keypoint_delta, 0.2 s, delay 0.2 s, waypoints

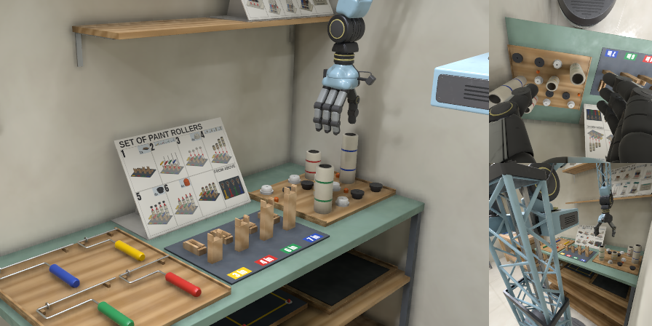R 296 445 1749, 0 100 0, -64 0 -77, 117, tips 0 -74 176, 30 67 178, 0 67 178, -30 67 178. Base. Camera 750, 0 32 95, 100 -1 0

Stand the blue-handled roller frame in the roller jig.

R500500500489500487510500513t500507499i500488500m500488500r500488500 B500500501
